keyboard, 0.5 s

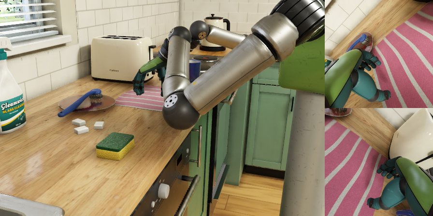R 36 337 1373, -1 100 0, -93 -1 37, 65, tips 15 7 125, 21 87 126, 4 87 125, -12 88 122, -28 90 109. L -34 339 1176, 0 100 0, 93 0 -37, 66, tips 15 -6 125, 21 -88 126, 4 -88 125, -13 -88 122, -27 -90 109. Camera 391, 0 32 95, 100 -1 0

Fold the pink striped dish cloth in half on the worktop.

R> a1 f10 L> a1 f9
